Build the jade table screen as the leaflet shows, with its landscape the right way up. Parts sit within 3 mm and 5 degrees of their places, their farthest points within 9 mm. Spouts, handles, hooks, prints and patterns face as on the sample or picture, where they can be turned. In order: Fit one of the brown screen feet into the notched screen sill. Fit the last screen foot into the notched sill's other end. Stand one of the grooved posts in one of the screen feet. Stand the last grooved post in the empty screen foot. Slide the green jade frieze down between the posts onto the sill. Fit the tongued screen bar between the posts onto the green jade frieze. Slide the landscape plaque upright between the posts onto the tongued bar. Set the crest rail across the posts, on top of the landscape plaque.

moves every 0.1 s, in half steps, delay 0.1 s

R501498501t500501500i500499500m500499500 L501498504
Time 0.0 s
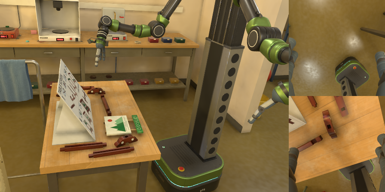C526 R439629619494600495509506599126t500425646i512574647m488574647e526582667 L616604419492599491409496542126t500575645i512426647m488426647e627551503

R504486502497498503500t500509500i500491500m500491500
R507466499495494507500t500512500i500488500m500488500
R511436498492488512500t500511500i500489500m500489500
R517406495489482518500t500510499i500490499m500490499
R523386493487476522500t500511500i500489500m500489500
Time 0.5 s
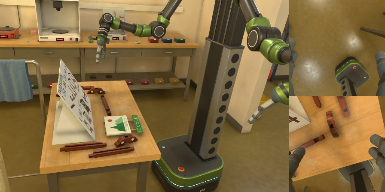C526 R440622618489599492504509600106t500438646i512561647m488561647e527583667 L616604419492599491409496542126t500575645i512426647m488426647e627551503

R526378493484474525500t500511500i500489500m500489500
R526390493486478520500t500512500i500488500m500488500
R520410495488482516500t500511500i500489500m500489500 L500496503
R514440498494488511500t500511500i500489500m500489500
R506468500t500511500i500488500m500488500
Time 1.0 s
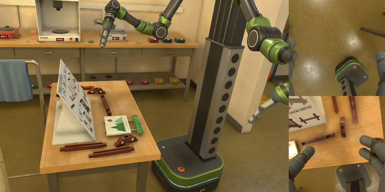C526 R445599616477595480486518597072t500455646i512544647m488544647e531584669 L616604419492599491409496542126t500575645i512426647m488426647e627551503

Rt500512500i500488500m500488500
Rt500501500i500499500m500499500
Rt500510498i500492499m500492499
Rt500505500i500495500m500495500
Rt500510498i500492499m500492499
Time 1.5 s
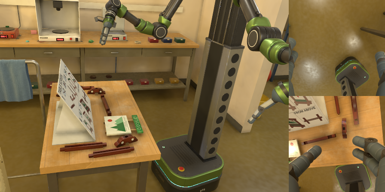C526 R445597616475595479484518597047t500468645i512532647m488532647e530584669 L615604419492599491409496542126t500575645i512426647m488426647e627551503

Rt500520494i500484496m500484496
R503498506t500499500i500501500m500501500
Rt500493502i500504501m500504501
hold
hold
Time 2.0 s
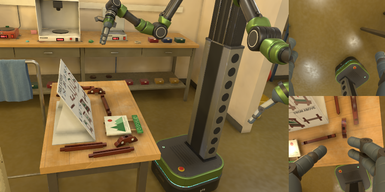C526 R445597616475595479484518597038t500473645i512527646m488527646e530584669 L616604419492599491409496542126t500575645i512426647m488426647e627551503

hold
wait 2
B504502500
B512505499
B521509499
B528512499
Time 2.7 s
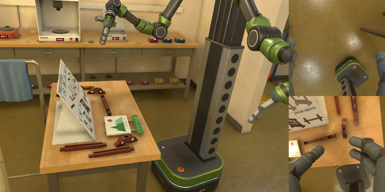C526 R444596615475594478484518597042t500470645i512528646m488528646e529584667 L615604418491599491409496542126t500575645i512426647m488426647e626551501

B535515499
B542518498
B548521497
B552522497
B555523498
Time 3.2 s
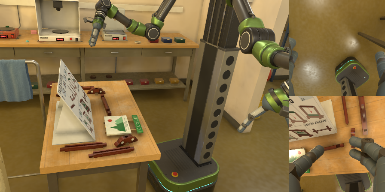C526 R430597600475595479485518597042t500470645i512528646m488528646e515584652 L599604402491599491409496542126t500575645i512426647m488426647e611550485

B557524498
B558525497
B558525497
B557525497
R503498503499500501500 B555524498
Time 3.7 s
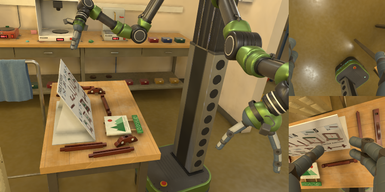C526 R408597578475595479486518597042t500470645i512528646m488528646e494584630 L575604378491599491410496543126t500575645i512426647m488426647e588551462

B551522498
B546520498
B540517498
B534515498
B527512499
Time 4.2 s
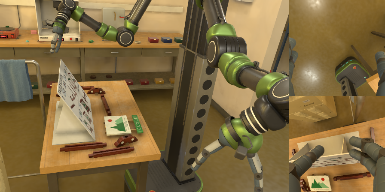C526 R389597558474594479487518597042t500470645i512528646m488528646e476585610 L554605357492599491410496544126t500575645i512426647m488426647e568551441

B520509499
B511505499
hold
hold
hold
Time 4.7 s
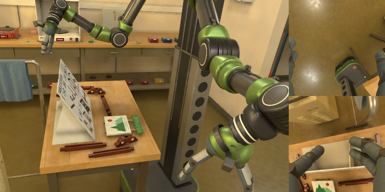C526 R382597551474594479487518598042t500470645i512528646m488528646e470585603 L547605350492599491410496544126t500575645i512426647m488426647e561551434

hold
hold
hold
hold
hold
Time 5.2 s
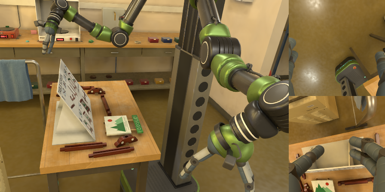C526 R383597552474594479487518597042t500470645i512528646m488528646e470584603 L547604350491599491410496544126t500575645i512426647m488426647e561551434

hold
R520502520503500500500 L489512521500500500500t500497500i500503500m500503500
R539510535507500499500 L473532535501500499500t500489500i500511500m500511500
R565518555511500498500 L452556557503500497500t500488500i500512500m500512500
R581526570514502498500 L441568572503502497500t500489500i500511500m500511500
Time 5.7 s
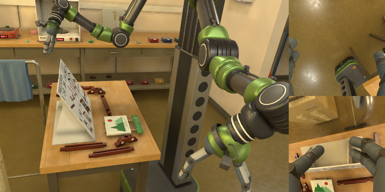C526 R385597554474595480487517598042t500470645i512528646m488528646e472586604 L546606352492599492410496544123t500571646i512431647m488431647e560554436

R593534580516502497500 L437574586504504496500t500489500i500511500m500511500
R596544583516500497500 L437572594t500489500i500511500m500511500
R590558583516500494500 L438568601504506496500t500489500i500511500m500511500
R582570582515500492500 L438564604503506497500t500489500i500511500m500511500
R572584578513500491500 L439560609503508497500t500489500i500511500m500511500
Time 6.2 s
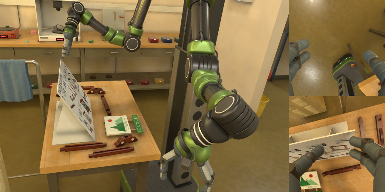C526 R403605570476597491488506599042t500470645i512528646m488528646e490592610 L533622369494600494411497546087t500553646i512449647m488449647e553571451

R565592576512500492500 L440558610502510496500t500489500i500511500m500511500
R560598573510498491500 L444554614502512496500t500489500i500512500m500512500
R558600574509498489500 L447550617502512496500t500488500i500512500m500512500
R555600574508498488500 L451544619502514496500t500496499i500503499m500503499
R555602574505500488500 L452540623502514496500t500486497i500511498m500511498
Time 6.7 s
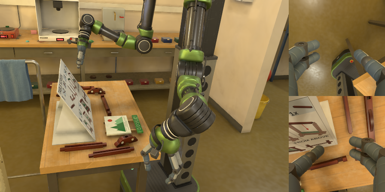C526 R418625586482598499487499599042t500470645i512528646m488528646e507594614 L520634393497600496415500552053t500536646i512465647m488465647e549584471

R554602572504500486500 L453536625502516496500t500496499i500503499m500503499
R556602571504500486500 L455534626503518497500t500487497i500510498m500510498
R554598570504500486500 L458530627503520497500t500503501i500499501m500499501
R553596568504500486500 L460528630503520497500
R545582559504500486500 L463526630502520496500
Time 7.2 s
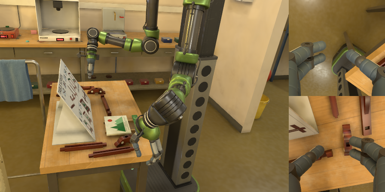C526 R429647601492600502487497599042t500470645i512528646m488528646e517594614 L510642419500600497422502562033t500524644i512474645m488474645e548592492

R537566547503500489500 L464526631502518496500
R524538530 L467524631501518499500
L469524630501518499500
R504504504 L470524631500520500500
L470524631500520500500
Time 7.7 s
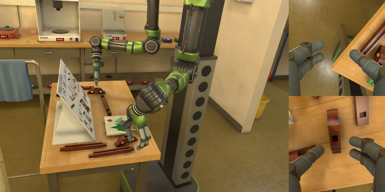C526 R436659610499600503486497599042t500470645i512528646m488528646e519594613 L502648447502600497431503573042t500530645i512471647m488471647e554594511

L470524631500518500500
L469522630500516500500
L472524622500516500500
L477526609501514501500
L486534580501510501500
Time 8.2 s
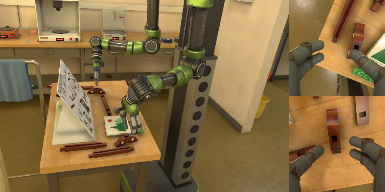C526 R436660610499600504486496599042t500470645i512528646m488528646e519594613 L495653474503600496442505581042t500530645i512471647m488471647e565593523

R503498500 L492536551
L497528524501502501500
L500514508
hold
hold
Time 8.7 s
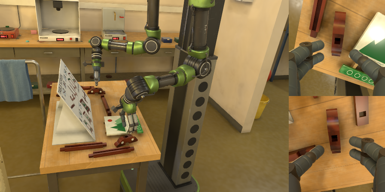C526 R436660610499600504486496599042t500470645i512528646m488528646e519594613 L493659486502600496446504584042t500530645i512471647m488471647e569593524

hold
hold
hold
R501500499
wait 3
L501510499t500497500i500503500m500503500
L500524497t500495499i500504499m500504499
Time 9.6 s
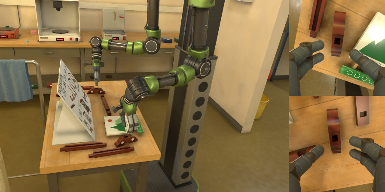C526 R436660610499600504486496599042t500470645i512528646m488528646e519594613 L493659485502600497445504584042t500530645i512471647m488471647e569593525

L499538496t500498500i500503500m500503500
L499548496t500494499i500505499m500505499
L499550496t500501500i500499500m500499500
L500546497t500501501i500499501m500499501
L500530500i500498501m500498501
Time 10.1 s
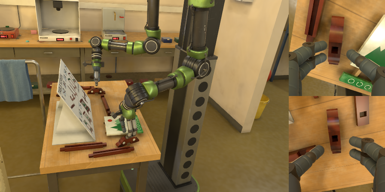C526 R436660610499600504486496599042t500470645i512528646m488528646e519594613 L492667485502600497445504584032t500525644i512476646m488476646e568593523

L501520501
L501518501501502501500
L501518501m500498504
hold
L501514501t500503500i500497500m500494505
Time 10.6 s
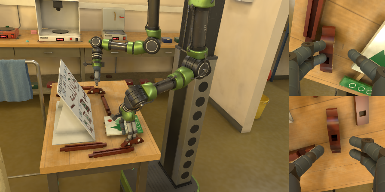C526 R437660610499600503486496599042t500470645i512528646m488528646e519594613 L492669484503600495446505584036t500527646i512474647m488475644e567593523

L501496501m500493505
L506474500m500492506
L519460497m500491505
L534452493504498504500m500495502
L543464494m500502498
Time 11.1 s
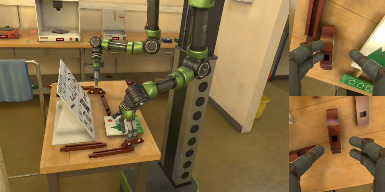C526 R436660610499600504486496599042t500470645i512528646m488528646e519594613 L493666484502600496446504584044t500530646i512471647m488468649e568593524

L541482495504496502500m500504497
L528496499
hold
hold
hold
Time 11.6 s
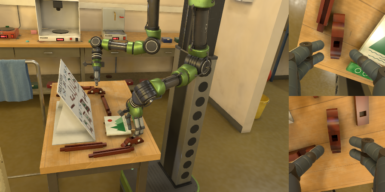C526 R437660610499600504486496599042t500470645i512528646m488528646e519594613 L500661483501600499444502583042t500530646i512471647m488471647e570592528

hold
Lt500499500i500501500m500501500
L503502500t500495499i500504499m500504499
L501516499497500500500t500497500i500503500m500503500
L503534497496500498500t500494499i500505499m500505499
L501548499t500500501i500501500m500501500
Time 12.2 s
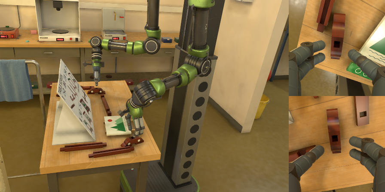C526 R436660610499600504486496599042t500470645i512528646m488528646e519594613 L500662483501600498444502583037t500527645i512473646m488474646e570592528

L501552499t500501500
L501538499
Lm500499500
L503506500
hold
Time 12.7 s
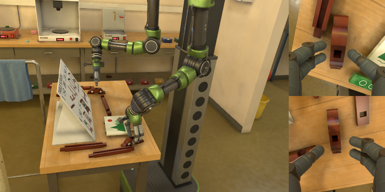C526 R436660610499600504486496599042t500470645i512528646m488528646e519594613 L500671483502600497444504583035t500527645i512475646m488475646e569592527

hold
Lt500495500i500504500m500504500
hold
Lt500495500i500504500m500504500
Lt500495500i500504500m500504500
Lt500495500i500504500m500504500
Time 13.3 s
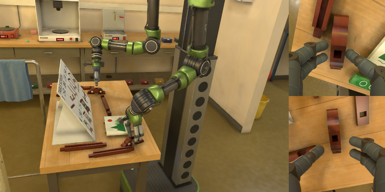C526 R436660610499600504486496599042t500470645i512528646m488528646e519594613 L500671483502600497444504583027t500522645i512478646m488478646e569592527

Lt500495500i500504500m500504500
Lt500501500i500505500m500504500
Lt500495498i500504499m500504499
Lt500483493i500512496m500512496
L501496501t500472486i500518492m500518492
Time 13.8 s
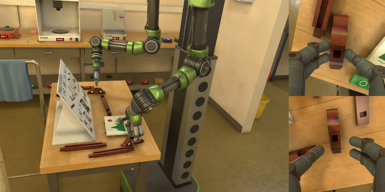C526 R436660610499600504486496599042t500470645i512528646m488528646e519594613 L500671483502600497444504583021t500519645i512482647m488482646e569592527

L501476501t500472485i500521491m500521491
L498456504t500473486i500522490m500522490
L491442516500502500500t500474487i500523490
L478442536500506500500
L461450564501510499500
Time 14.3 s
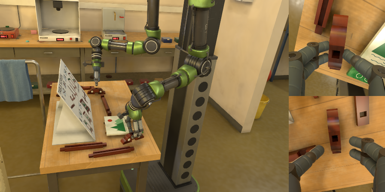C526 R436660610499600504486496599042t500470645i512528646m488528646e519594613 L499664484502600497445504583018t500516644i512482646m488482646e570592528

L447460588501512499500
L437474607503514500500
L433484617504516502500
L432492622504516502500
L432496625504516502500
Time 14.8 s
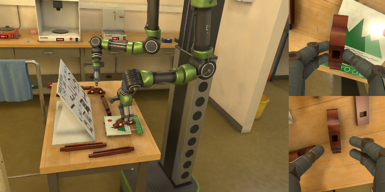C526 R436660610499600504486496599042t500470645i512528646m488528646e519594613 L487657504503600497453504588018t500516644i512482646m488482646e574592522

L435500625503514500500
L435504625501514501500
L438508625501514501500
L438510625500512503500
L444512617500510503500
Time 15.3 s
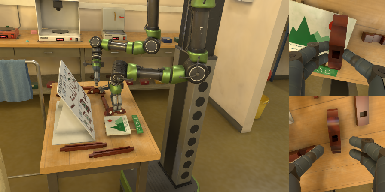C526 R436660610499600504486496599042t500470645i512528646m488528646e519594613 L473658530502600497463503593018t500516644i512482646m488482646e565594513

L452514605499508501500
L466524576499506501500
L479530548
L490526522501502501500
hold
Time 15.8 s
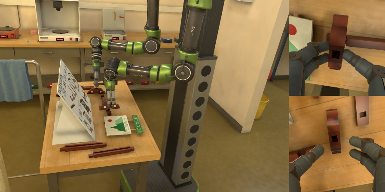C526 R436660610499600504486496599042t500470645i512528646m488528646e519594613 L464663548502600495468505594018t500516644i512482646m488482646e553594514

Lt500475488i500523489m500523490
hold
hold
L499502501494500500500
L496504504489500499500
